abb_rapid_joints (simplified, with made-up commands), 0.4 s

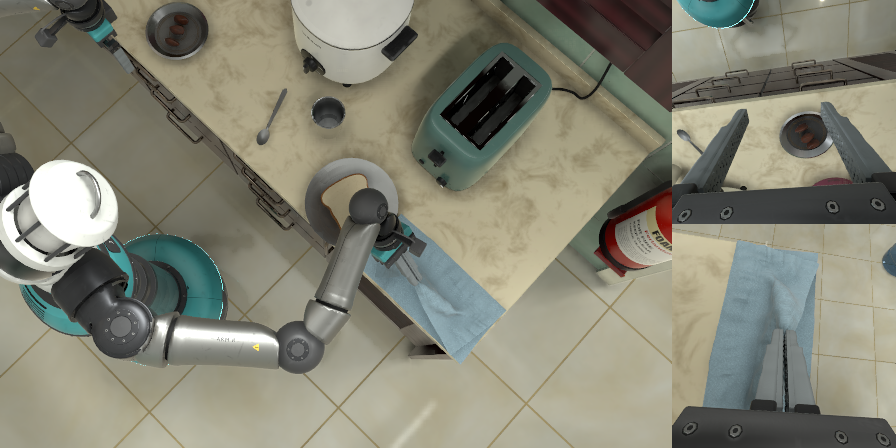R joints 85 55 -79 81 -131 110 102, 467 -453 879, 1 -63 -78, -100 -7 4, 2. L joints 124 65 -96 110 -68 108 -133, 334 266 988, 0 0 -100, 0 100 0, 80. Torso joints 100. Camera 239 -454 2188, 14 14 -98, 72 -69 1
T_ROB_R: MoveAbsJ [85.0,54.7,-79.3,80.8,-131.2,109.9,101.9], v10, fine, tool0;
T_ROB_R: g_MoveTo 1.8;
T_ROB_L: MoveAbsJ [123.9,65.4,-96.0,109.7,-67.8,108.4,-132.9], v10, fine, tool0;
T_ROB_L: g_MoveTo 80.0;
Set_torso [100.5];

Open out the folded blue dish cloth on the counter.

T_ROB_R: MoveAbsJ [87.1,54.1,-79.3,80.5,-132.5,108.6,97.7], v60, fine, tool0;
T_ROB_R: g_MoveTo 0.0;
T_ROB_L: MoveAbsJ [123.9,65.5,-96.0,109.7,-67.8,108.4,-132.8], v10, fine, tool0;
